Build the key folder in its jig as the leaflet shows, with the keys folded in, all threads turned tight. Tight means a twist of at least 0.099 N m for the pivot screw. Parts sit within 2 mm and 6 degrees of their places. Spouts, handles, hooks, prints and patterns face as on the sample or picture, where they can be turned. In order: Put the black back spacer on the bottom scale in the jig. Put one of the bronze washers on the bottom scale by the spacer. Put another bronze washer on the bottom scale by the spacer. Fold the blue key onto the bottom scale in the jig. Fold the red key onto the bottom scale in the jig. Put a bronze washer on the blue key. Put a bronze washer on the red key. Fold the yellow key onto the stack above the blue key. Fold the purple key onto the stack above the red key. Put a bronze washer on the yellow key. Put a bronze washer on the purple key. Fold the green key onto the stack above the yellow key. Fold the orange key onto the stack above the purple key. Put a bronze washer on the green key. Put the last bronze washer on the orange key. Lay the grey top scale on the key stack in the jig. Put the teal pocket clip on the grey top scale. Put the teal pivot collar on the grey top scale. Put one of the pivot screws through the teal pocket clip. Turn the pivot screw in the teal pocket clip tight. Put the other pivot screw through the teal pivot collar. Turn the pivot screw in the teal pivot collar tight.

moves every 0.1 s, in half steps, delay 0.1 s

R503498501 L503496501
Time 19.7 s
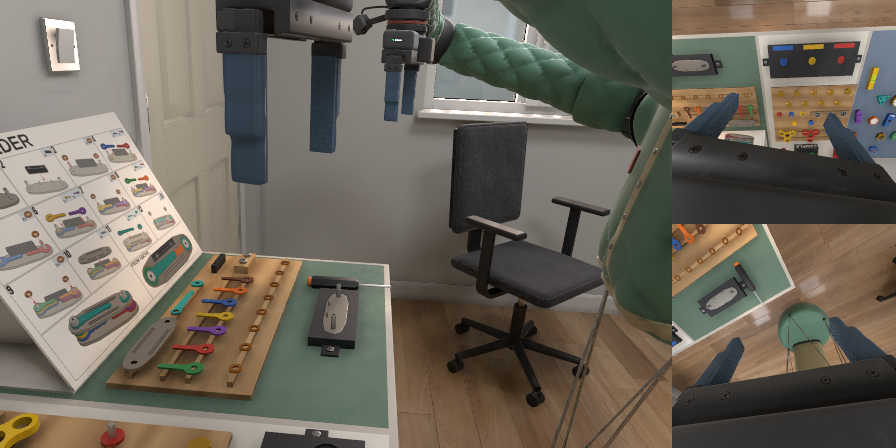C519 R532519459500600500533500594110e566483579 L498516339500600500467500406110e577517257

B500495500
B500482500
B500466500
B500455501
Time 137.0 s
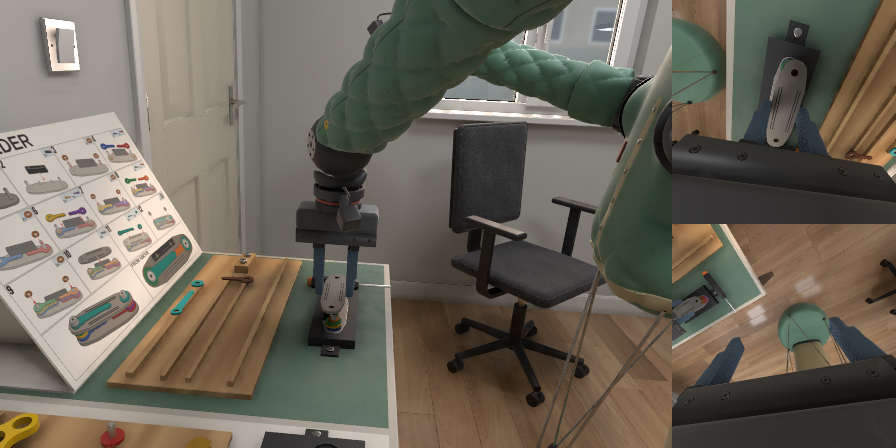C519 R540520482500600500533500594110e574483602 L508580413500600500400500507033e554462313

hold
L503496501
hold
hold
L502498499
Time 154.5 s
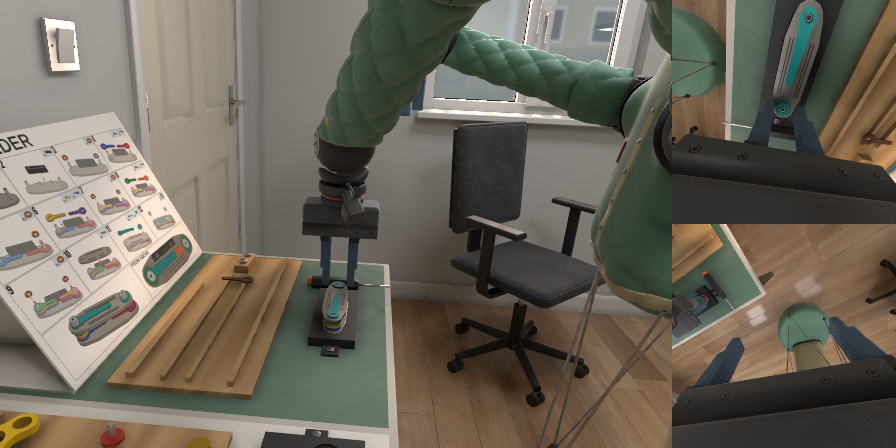C519 R540519482500600500533500594110e574482602 L508580426500600500400500503027e546455327

L441482538500434500500
L421488551500412500500
L410492557500402500500e444500582
L408494558500402500500e443518571
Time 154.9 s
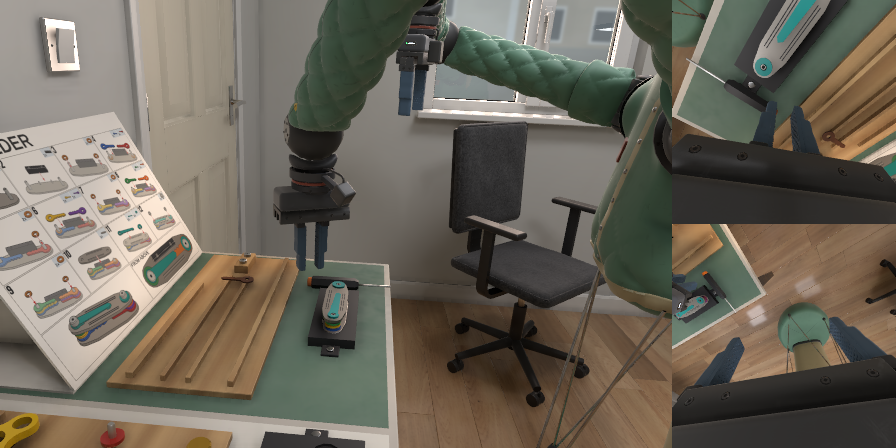C519 R540520482500600500533500594110e574483602 L493578436500600500415500448020e538450341

L409496555501400502500e442532565
L413498553501402502500e444534566
L414500552501404502500e446532569
L430502544501422502500e453542552
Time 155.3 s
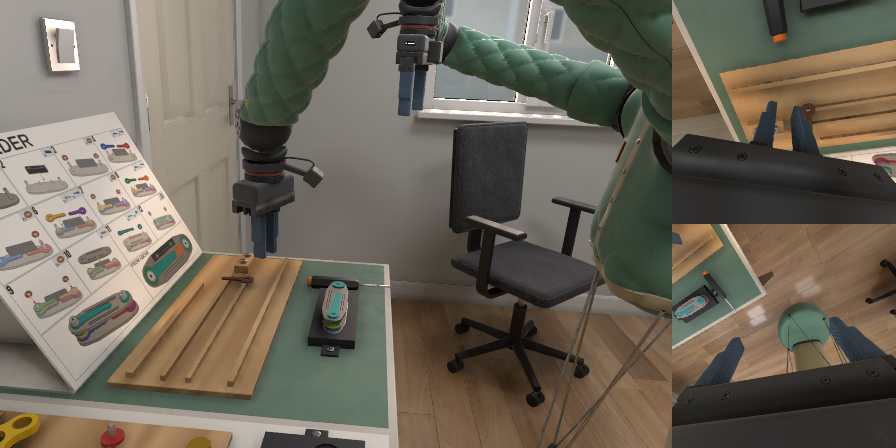C519 R540520482500600500533500594110e574482601 L473578447500600500469500405020e528455354

L457502530501450502500e466536534
L481504512501478502500e479524520
L496498505501492502500e486514516
hold
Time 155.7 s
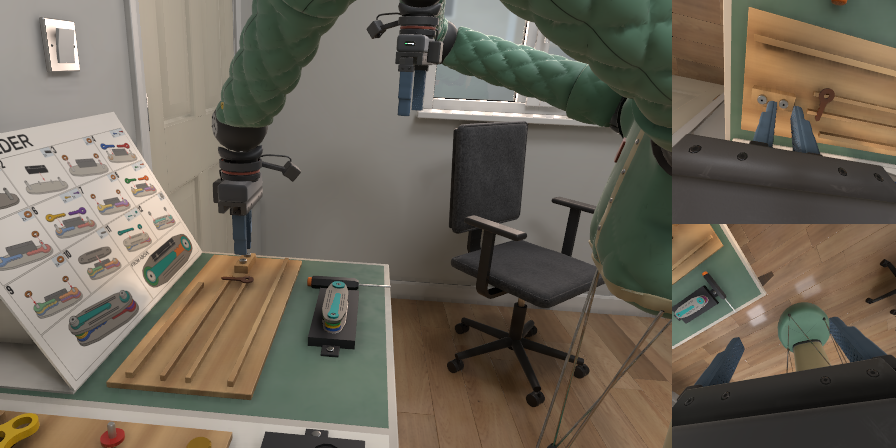C519 R540519482500600500533500594110e574482601 L467579451500600500493500400020e525458357

hold
hold
L501498502500492500500
L503498501500478500500
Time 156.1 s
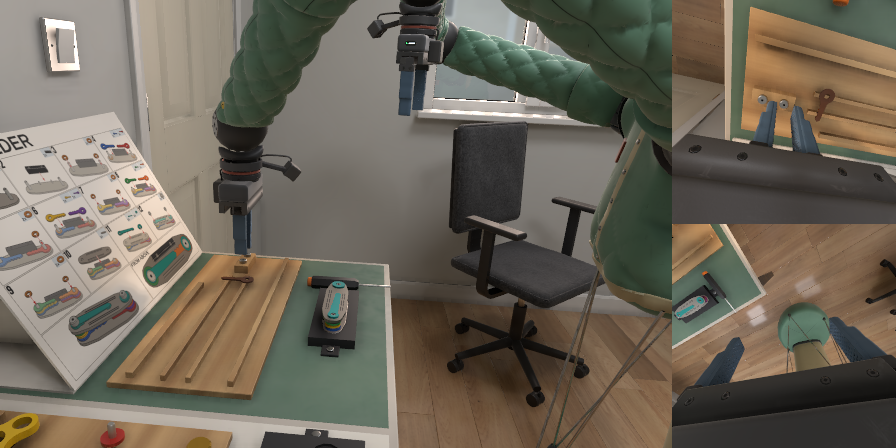C519 R540520482500600500533500594110e574482601 L467579451500600500495500400020e525458358

L503498501500452500500
L503498501498430501500e489514508
L502498499498418501500
L504502498500420500500e490506515
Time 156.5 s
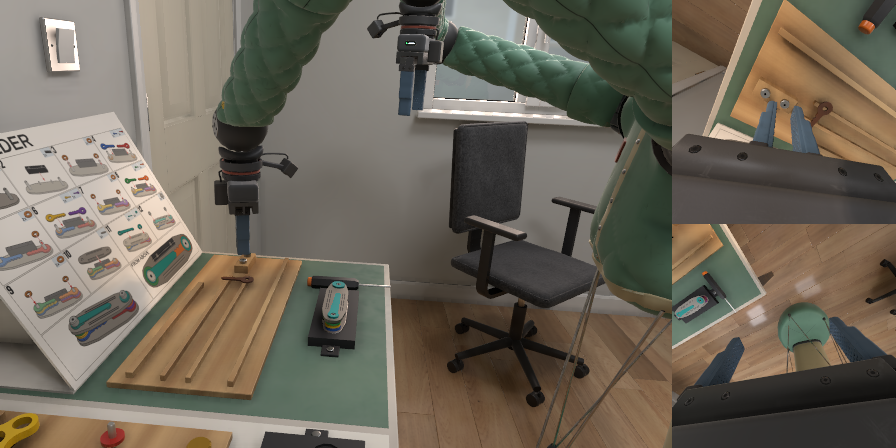C519 R540519482500600500533500594110e574482601 L467580451500600500540500408020e525457359

L503500501500442500500
L503502501500466500500e488520507
L501506502501484502500e485536497
L503514501e482540496
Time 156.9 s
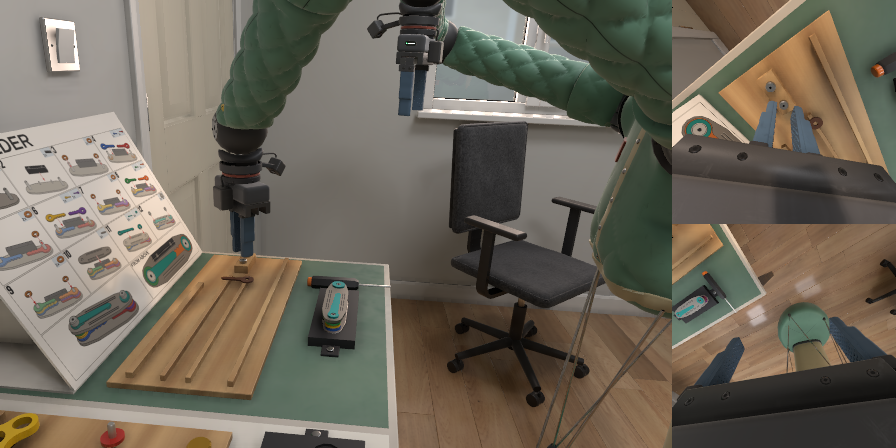C519 R540520482500600500533500594110e574482601 L467581451500600500565500424020e524458358

L502514499e481532503
L503512501
L504506503
L504502503500500500480
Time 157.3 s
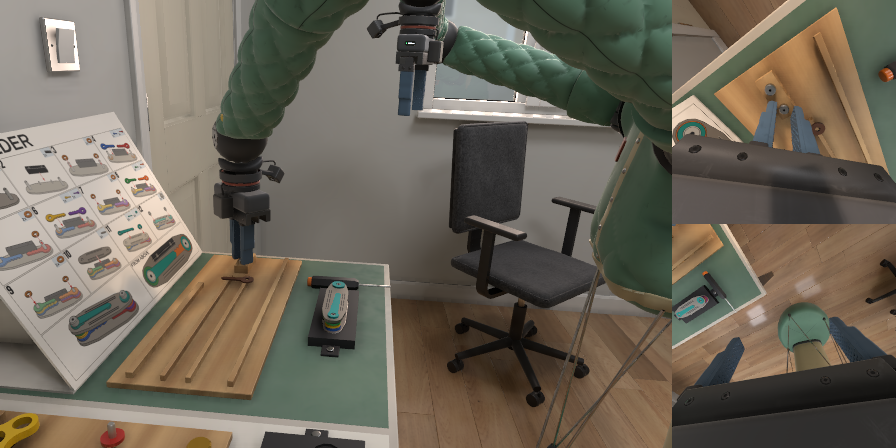C519 R540520482500600500533500594110e574482601 L467584450500600500565500424020e523461358

L503498501
hold
hold
L503496501
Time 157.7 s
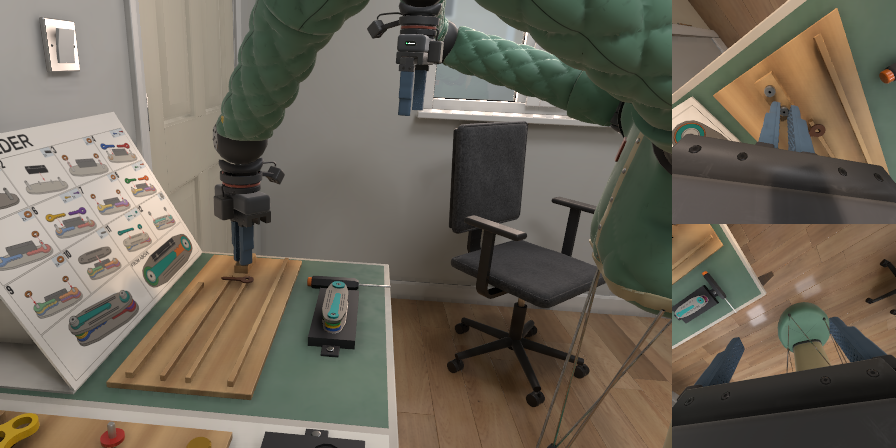C519 R540520482500600500533500594110e574482601 L467584450500600500565500424012e523462358

L503486501
L504476500
L509464495500496500500
L515460485500490500500
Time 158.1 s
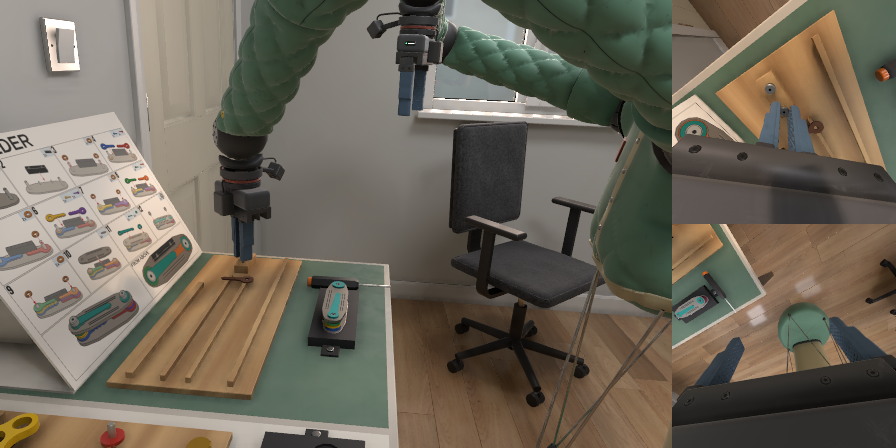C519 R540520482500600500533500594110e574482601 L467581450500600500566500425012e524460356

L530462464500478500500
L549466443500466500500
L564474428500458500500
L568480423499454498500
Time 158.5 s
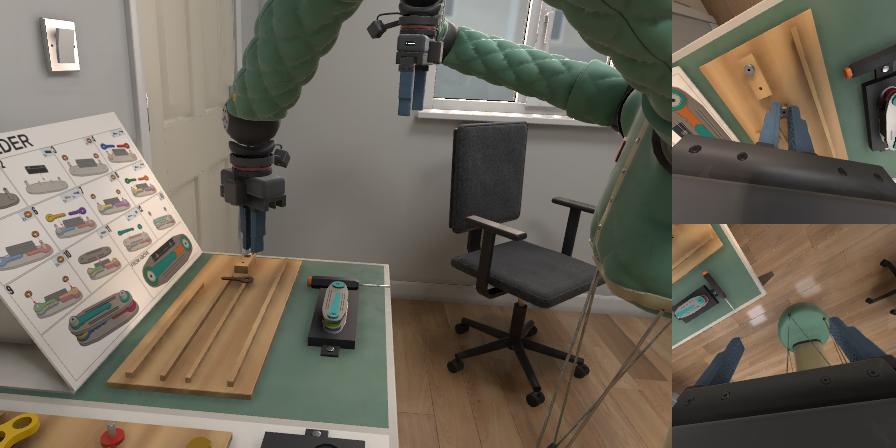C519 R540519482500600500533500594110e574482601 L476574439499600501581501441012e533454345

L567488422497452499500
L567494422497452499500e547500435
L568498423499454498500
L571500420499452498500
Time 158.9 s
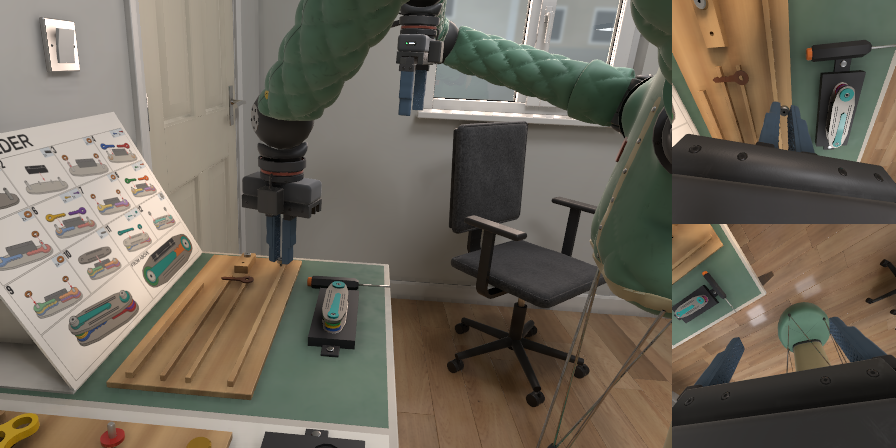C519 R540520482500600500533500594110e574482602 L490573423500600500596500473012e546453328

L567500422500452500500
L566502424498454501500
L559504432497460499500
L551506442499466498500
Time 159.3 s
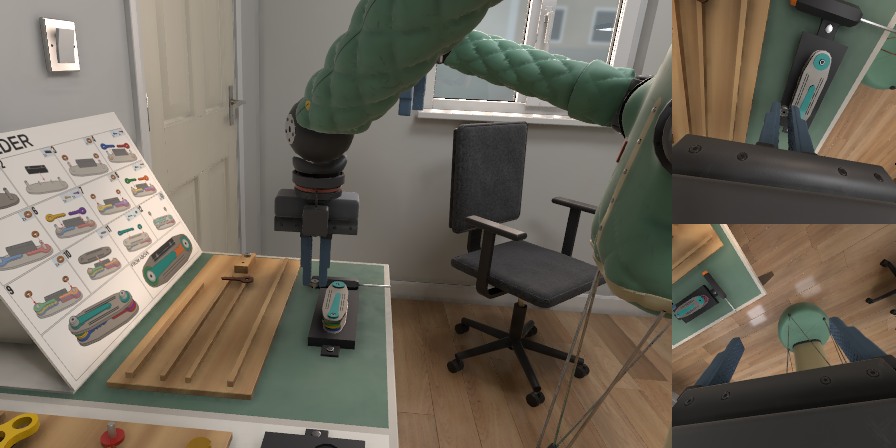C519 R540519482500600500533500594110e574482602 L504574407500600500600500505012e560455313

L532508463499478498500
L516508483498490501500
L505504497498496501500
hold
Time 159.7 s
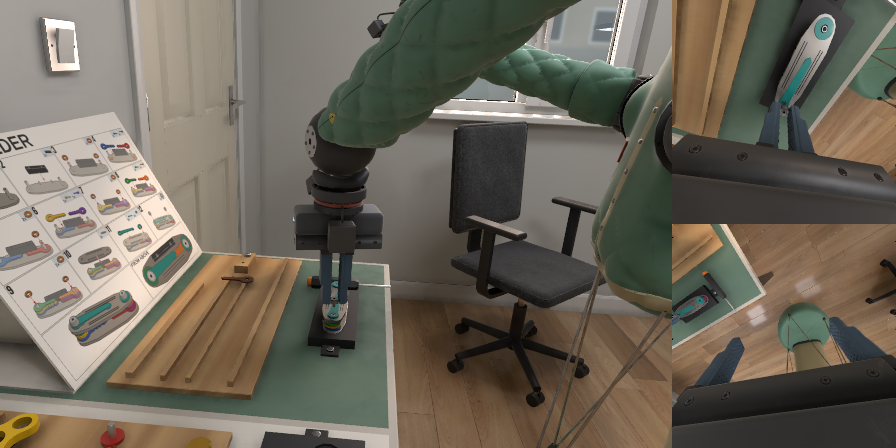C519 R540520482500600500533500594110e574483602 L508577402500600500599500516012e564456309

L503496501
hold
hold
hold
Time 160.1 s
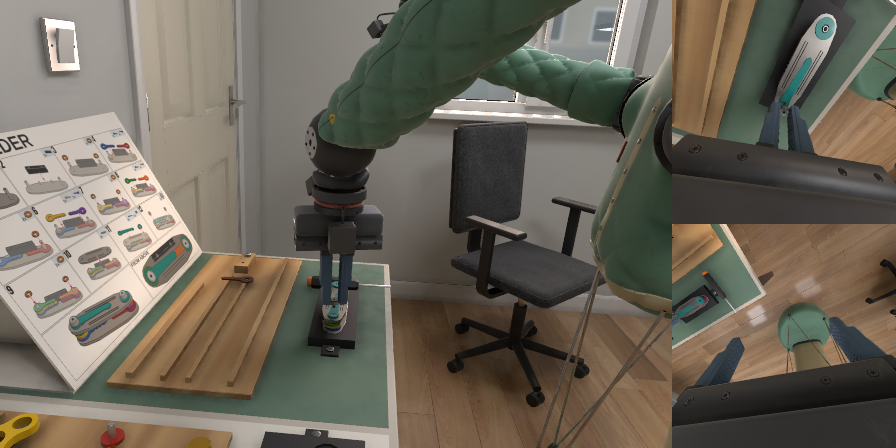C519 R540519482500600500533500594110e574483602 L508576402500600500599500516012e565456308

hold
L502498499
L502500499
L503502501
L503502501
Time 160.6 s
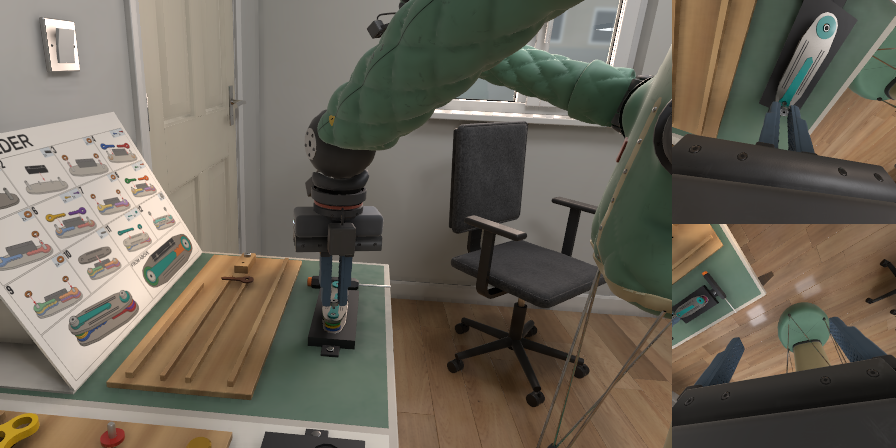C519 R540520482500600500533500594110e574483602 L508577401500600500599500516012e564457309

L503504501
L503506501
L503506501
L503506501
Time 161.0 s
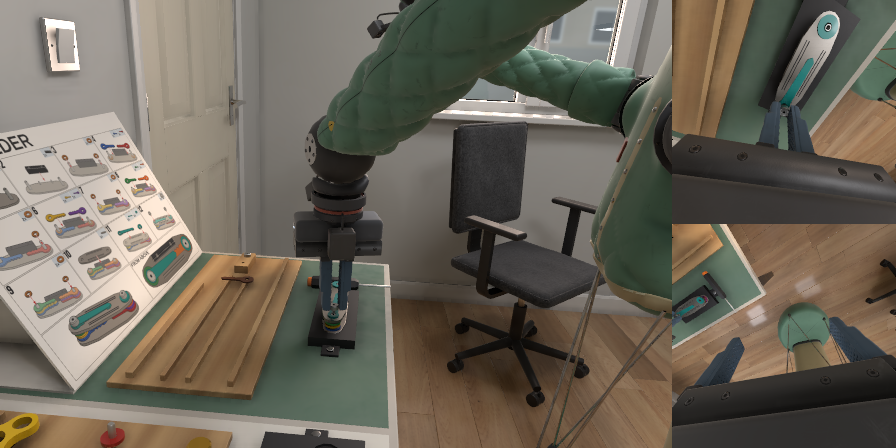C519 R540520482500600500533500594110e574483602 L508579401500600500599500516012e563457309

L503506501
L503506501
hold
L503496501
hold
